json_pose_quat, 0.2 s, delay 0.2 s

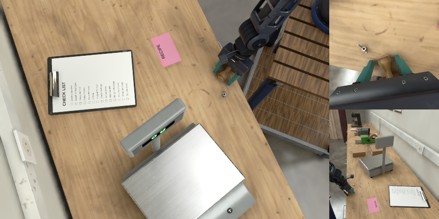R 475 380 916, 16 39 -91, 93 -37 0, 60. Camera 510 882 2115, 9 -24 -97, -92 -38 1
{"arm": {"position": [0.475, 0.380, 0.916], "rotation": [0.119, -0.810, -0.546, -0.177], "gripper": 0.060}}

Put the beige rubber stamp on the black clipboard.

{"arm": {"gripper": 0.026}}
